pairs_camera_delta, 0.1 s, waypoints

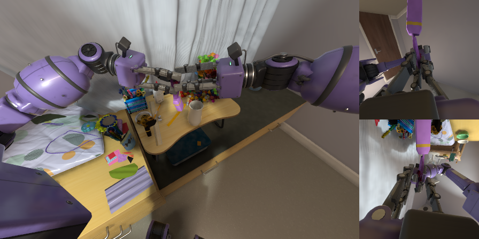R 9 -115 382, -96 1 29, -18 76 -62, 39. L -17 -119 388, 96 27 4, 19 -76 62, 4. Camera 1239, 0 -63 -77

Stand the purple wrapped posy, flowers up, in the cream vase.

R: position x=-7 y=+1 z=+2 rotation rx=+0.1 ry=+0.1 rz=-0.1 | L: position x=+0 y=+0 z=+1 rotation rx=-0.1 ry=-0.4 rz=+0.1 grip=-4
